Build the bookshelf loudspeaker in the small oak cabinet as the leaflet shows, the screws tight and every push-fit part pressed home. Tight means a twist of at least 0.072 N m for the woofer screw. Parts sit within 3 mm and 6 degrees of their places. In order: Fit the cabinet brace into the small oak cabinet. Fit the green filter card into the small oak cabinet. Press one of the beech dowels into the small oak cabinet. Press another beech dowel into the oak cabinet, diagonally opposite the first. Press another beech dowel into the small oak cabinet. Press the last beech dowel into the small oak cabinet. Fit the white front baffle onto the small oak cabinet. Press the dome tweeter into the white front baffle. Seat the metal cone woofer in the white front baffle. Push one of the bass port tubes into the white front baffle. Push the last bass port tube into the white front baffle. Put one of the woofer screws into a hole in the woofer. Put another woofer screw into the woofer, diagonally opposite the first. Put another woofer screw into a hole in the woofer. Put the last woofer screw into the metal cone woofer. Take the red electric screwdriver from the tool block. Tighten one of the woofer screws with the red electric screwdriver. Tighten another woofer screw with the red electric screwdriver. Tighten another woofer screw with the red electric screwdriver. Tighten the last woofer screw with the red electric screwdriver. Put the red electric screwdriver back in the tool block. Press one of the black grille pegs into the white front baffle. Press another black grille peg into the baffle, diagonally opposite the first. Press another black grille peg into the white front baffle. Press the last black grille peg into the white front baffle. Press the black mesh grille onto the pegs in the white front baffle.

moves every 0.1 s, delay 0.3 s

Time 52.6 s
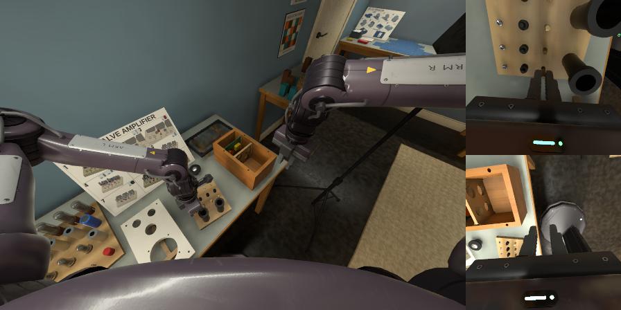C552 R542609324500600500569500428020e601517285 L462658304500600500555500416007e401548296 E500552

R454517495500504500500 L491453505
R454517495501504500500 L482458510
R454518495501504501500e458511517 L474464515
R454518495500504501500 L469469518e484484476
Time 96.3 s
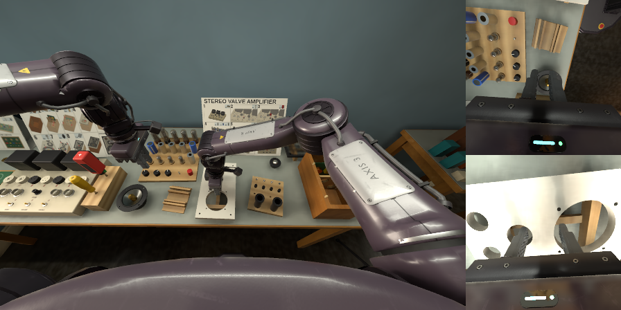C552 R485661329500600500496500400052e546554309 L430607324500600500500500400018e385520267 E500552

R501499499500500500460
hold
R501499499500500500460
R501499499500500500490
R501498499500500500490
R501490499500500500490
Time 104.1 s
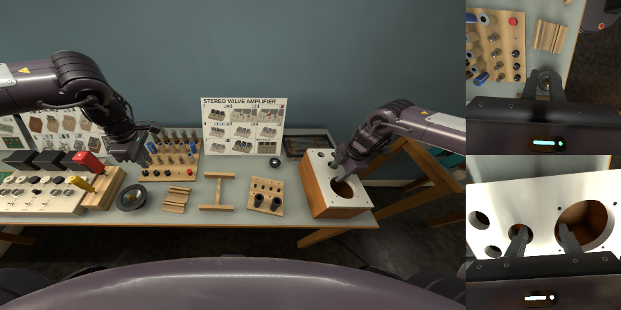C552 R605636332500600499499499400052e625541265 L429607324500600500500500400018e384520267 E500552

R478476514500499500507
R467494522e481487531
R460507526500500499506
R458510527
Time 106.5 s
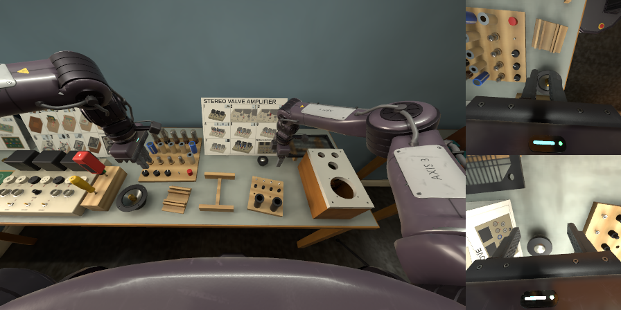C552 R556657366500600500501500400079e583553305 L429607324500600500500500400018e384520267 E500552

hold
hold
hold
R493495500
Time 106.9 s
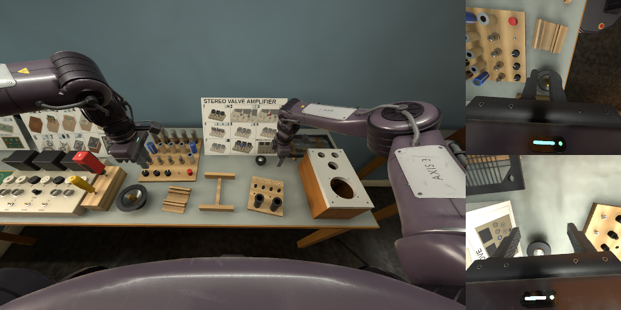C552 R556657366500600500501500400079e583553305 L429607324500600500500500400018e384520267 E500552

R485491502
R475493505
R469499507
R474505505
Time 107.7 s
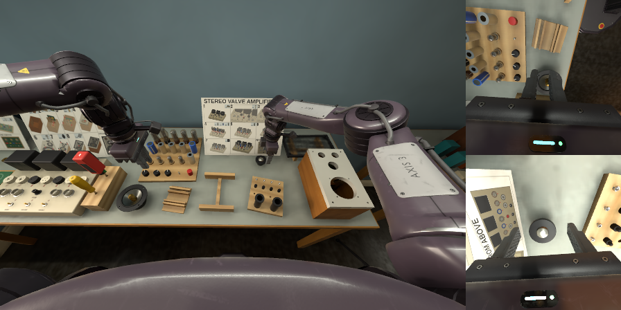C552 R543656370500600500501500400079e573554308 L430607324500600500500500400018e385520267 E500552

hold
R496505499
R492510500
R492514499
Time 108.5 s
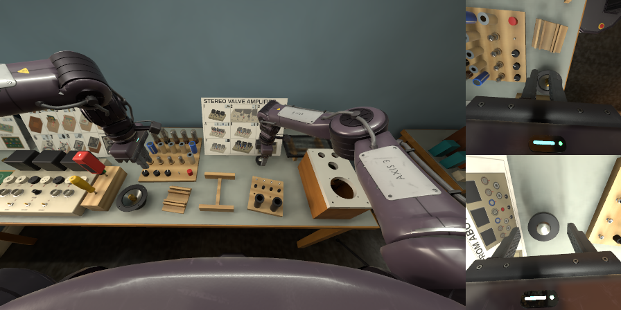C552 R539662370500600500501500400079e568558308 L429607324500600500500500400018e385520267 E500552

hold
hold
R501499498500500500460
R501499498500500500460
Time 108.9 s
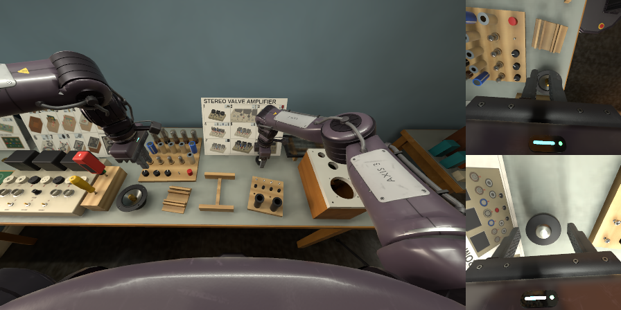C552 R537666370500600500501500400079e565562308 L429607324500600500500500400018e384520267 E500552

R502499498500500500460
hold
R501499498500500500460
R501499498500500500460
R501498498500500500490
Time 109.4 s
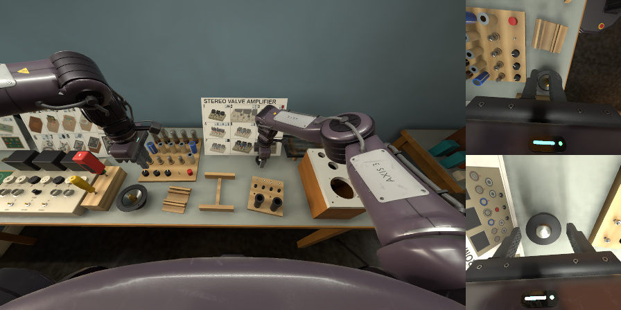C552 R538666370500600500501500400062e564562308 L429607324500600500500500400018e384520267 E500552

R501492498500500500490e498494500
R501483499500500500490
R501469499
R501457498
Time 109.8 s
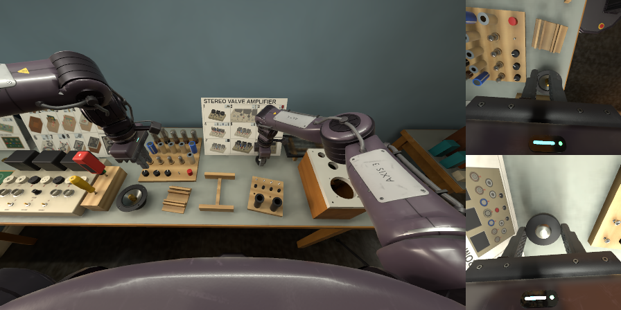C552 R538666370500600500501500400057e565560308 L429607324500600500500500400018e384520267 E500552

R502449497
R502447495
R504449488
R507453479e523470491
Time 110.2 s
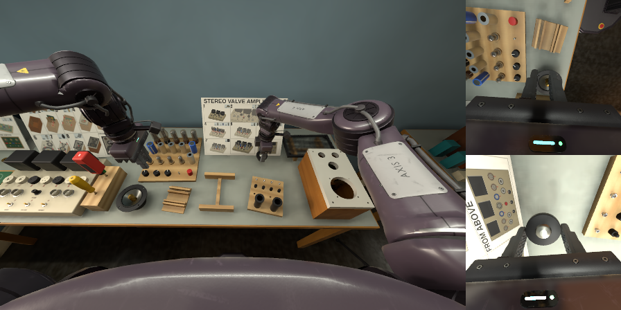C552 R538654370500600500501500400057e568553308 L429607324500600500500500400018e384520267 E500552

R510460468e531471486
R512466460e533472482
R514470455e533474479
R514472454e530474476
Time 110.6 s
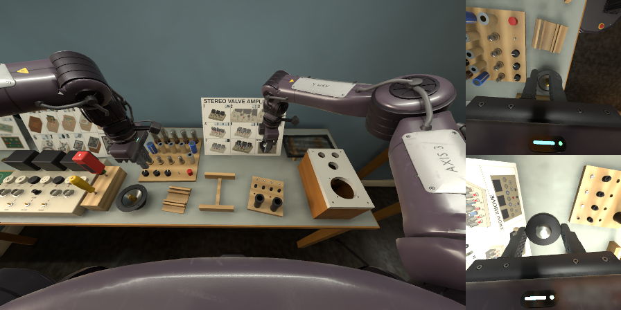C552 R539632366500600500501500400057e578539306 L429607324500600500500500400018e384520267 E500552

R514473454e528478475
R513473454e526479473
R512474456e522480473
R512477459e520485474
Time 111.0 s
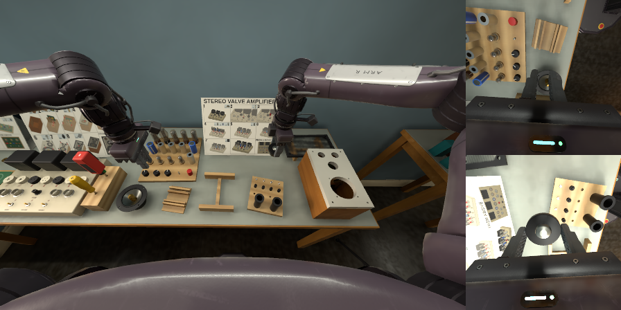C552 R544618348500600501501501400057e594527296 L429607324500600500500500400018e384520267 E500552

R509482469e514488479
R506488479e506488485
R503494490e501492493
R501497496
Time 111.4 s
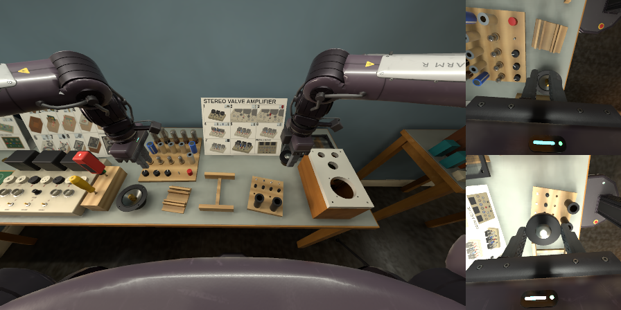C552 R549607329500600500501500400057e605519283 L429607324500600500500500400018e384520267 E500552

hold
R500499499
hold
hold
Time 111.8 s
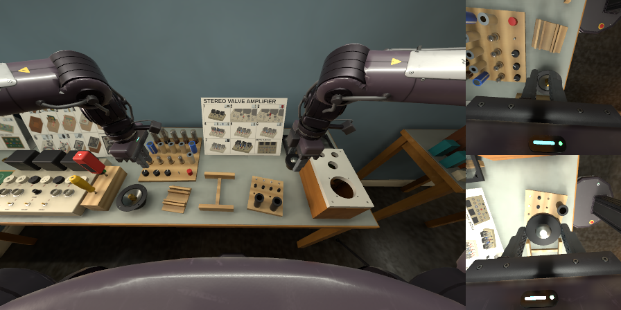C552 R551604324500600500501500400057e607516279 L429607324500600500500500400018e384520268 E500552

B497504499
B490513498
B482524496
B477530495
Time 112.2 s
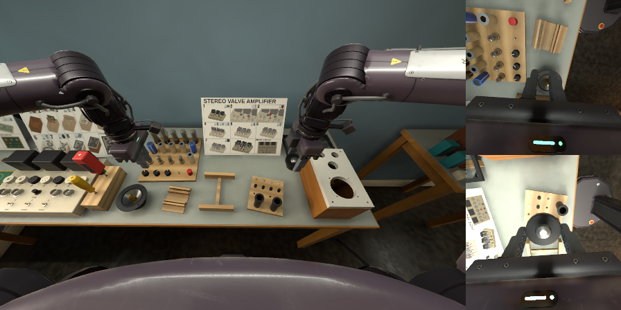C552 R551604324500600500501500400057e607516279 L429607324500600500500500400018e384520267 E500552

B479527496
B488516498
hold
hold
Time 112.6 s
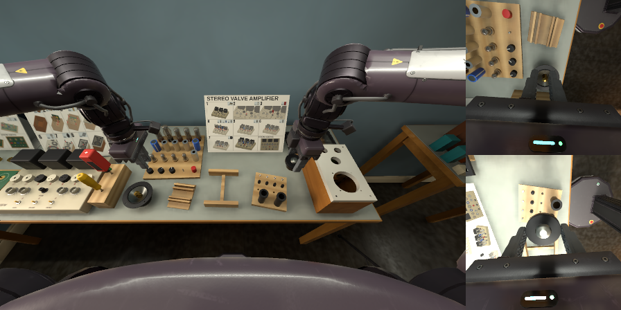C552 R550604323500600500501500400057e605516277 L429607323500600500500500400018e382521265 E500552

hold
hold
hold
hold
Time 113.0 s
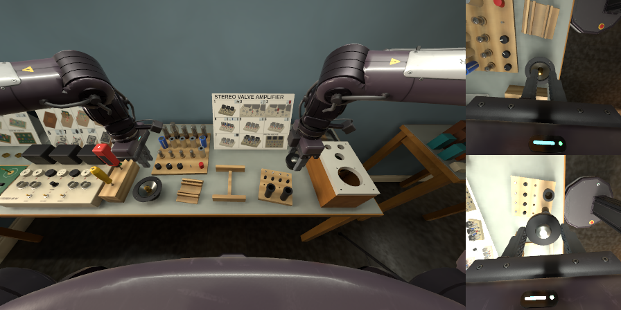C552 R552604325500600500501500400057e609516280 L431607325500600500500500400018e387520270 E500552

hold
hold
hold
L502500500500500500503
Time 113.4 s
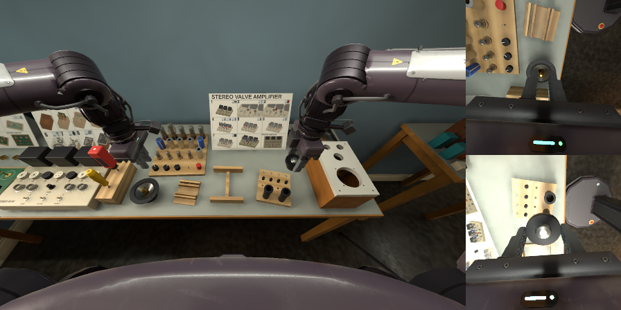C552 R551604324500600500501500400057e607516279 L429607324500600500500500400018e384520267 E500552

L496505498
L489512497500500500506
L481522498
L475530501501500500505
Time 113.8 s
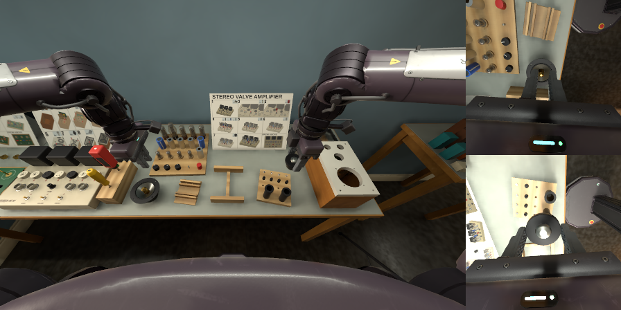C552 R551604324500600499501499400057e607516279 L429607324500600500500500400018e384520267 E500552

L472535501e490523497
L470536501500500500504e490526497
L471537500e491530498
L474537500e492530498
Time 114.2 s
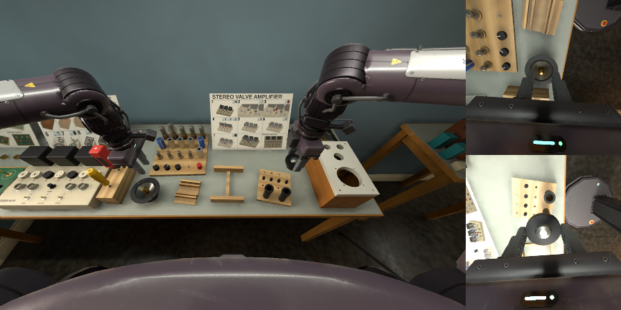C552 R551604324500600500501500400057e607516279 L422617324500600500500500400029e381526266 E500552

L480537499501500501500e496523501
L487536499e499519504
L494528500e501516506
L499518499e502512506
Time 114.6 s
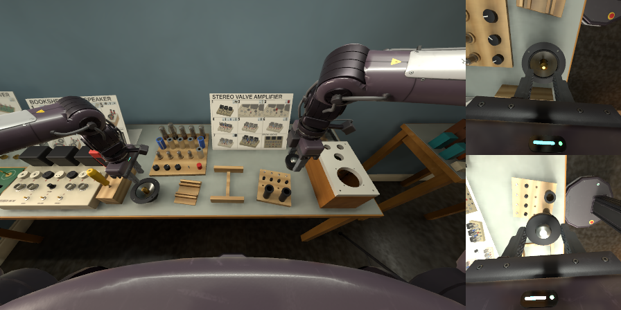C552 R551604324500600500501500400057e607516279 L408636325501600499500499400033e376541264 E500552

L501508499
hold
hold
hold
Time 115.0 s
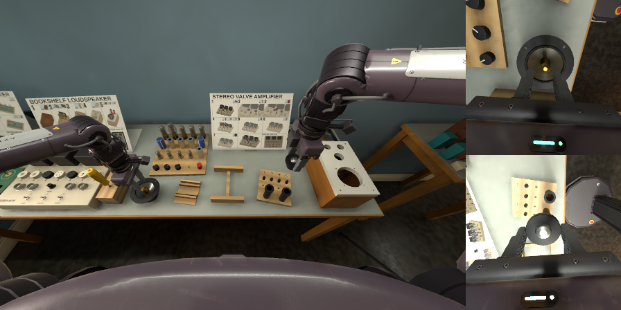C552 R551604324500600500501500400057e607516279 L406646325500600500500500400033e376545265 E500552

hold
hold
L500499498
hold
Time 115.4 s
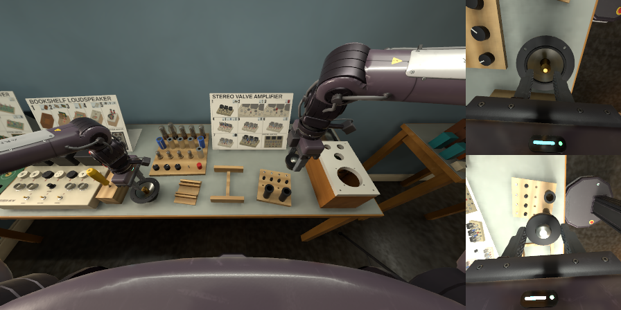C552 R551604324500600500501500400057e607516279 L406647325500600500500500400033e376546265 E500552

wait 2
L500506498
L499512497
L499515496e501510504
L500515497e502509505
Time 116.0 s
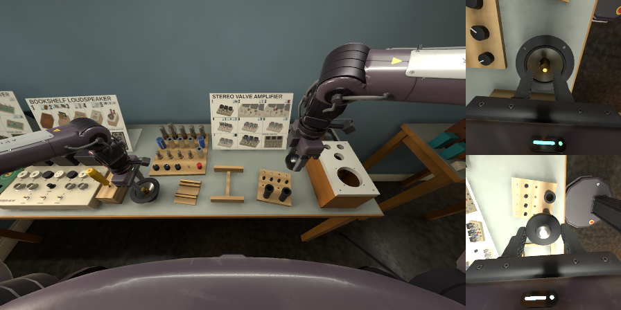C552 R551604324500600500501500400057e607516279 L405647325500600500500500400033e376546264 E500552

L500514497500500500500e504507507
L501511499
L501510499
L501508499500500500500
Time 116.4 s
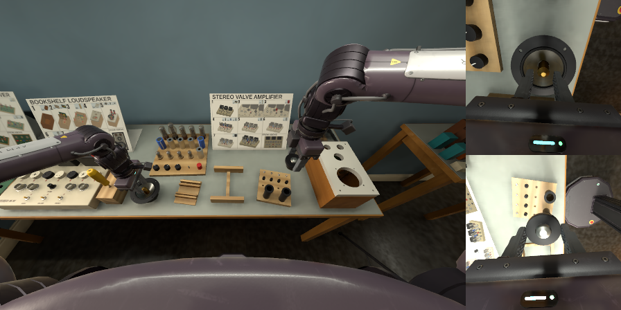C552 R551604324500600500501500400057e607516279 L405654324500600500500500400033e376549265 E500552

L501505499
hold
hold
L500498499500500500468
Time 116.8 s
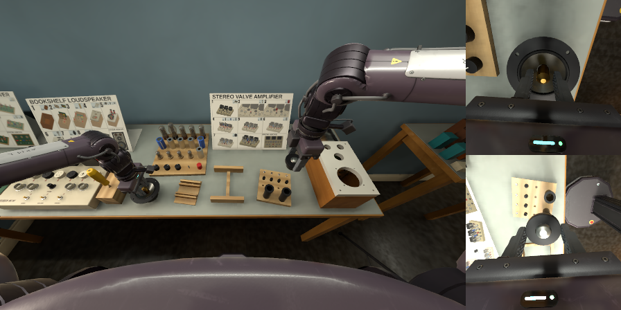C552 R551604324500600500501500400057e607516279 L405658324500600500500500400033e377550267 E500552

hold
hold
hold
hold
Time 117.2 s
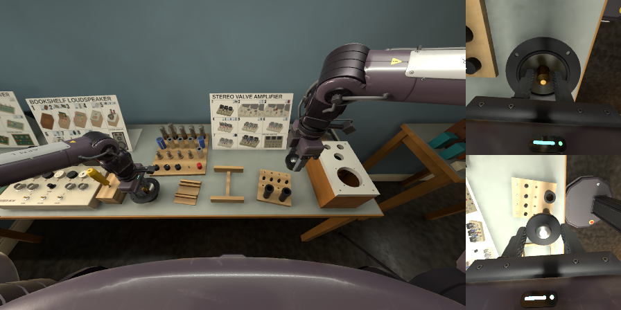C552 R551604324500600500501500400057e607516279 L405659324500600499500499400033e377551267 E500552

hold
R502499499 L501498498
R508499502 L501492499
R517500505 L501483499
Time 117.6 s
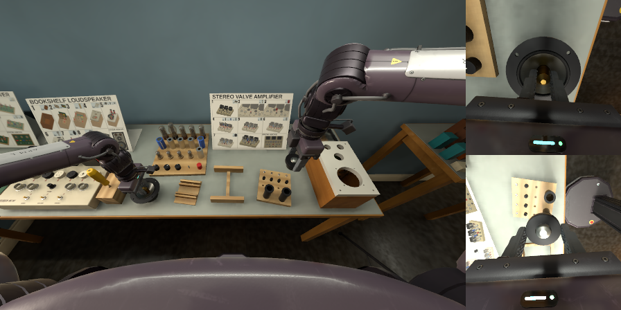C552 R551604324500600500501500400057e607516279 L405659324500600499500499400021e377551267 E500552

R530502510 L502467500
R540503514 L502454499
R545503516e509505493 L502446500
R547504517e507504494 L504445499
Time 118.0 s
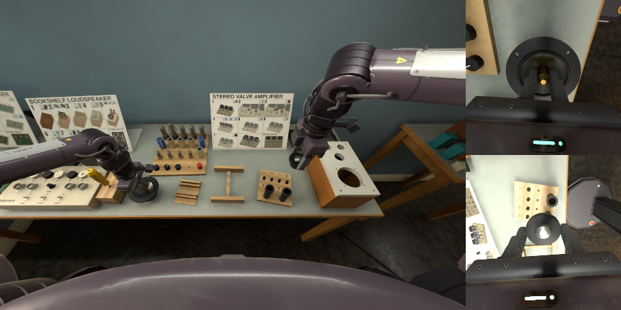C552 R558605327500600499501499400057e611517276 L405652323500600499500499400021e377549264 E500552

R547504518e505504496 L511447500
R547504518 L519450500e504479505
R547504519 L531457501e509473514
R547504519501501500500 L540463501e514470520
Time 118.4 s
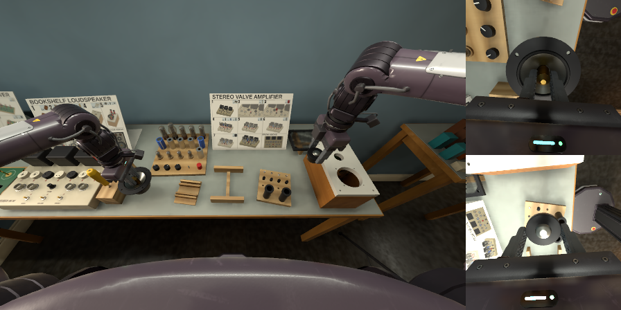C552 R575607334499600499501499400057e614520273 L406633324500600499500499400021e374546260 E500552

R547504518 L545468500e518467522
R547505518 L546469500e522464522
R544509517e494510515 L546470500e525464521
R539515515e495516517 L545470500e527468521
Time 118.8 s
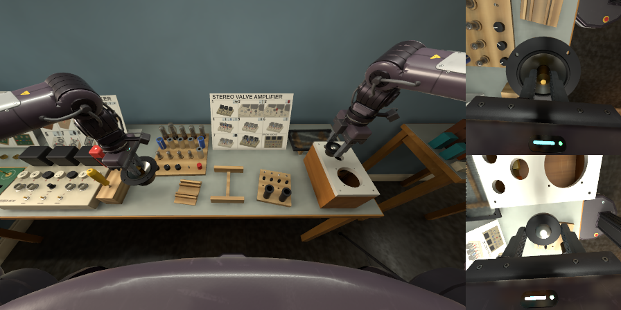C552 R596609343499600500500500400057e615521272 L420616324500600499500499400021e378536264 E500552

R528525511e496520516 L543471500e528469518
R517531506e498523514 L540473500e528472515
R508528502e499522510 L530480499e522482512
R502518499e500517507 L519486499e514491509
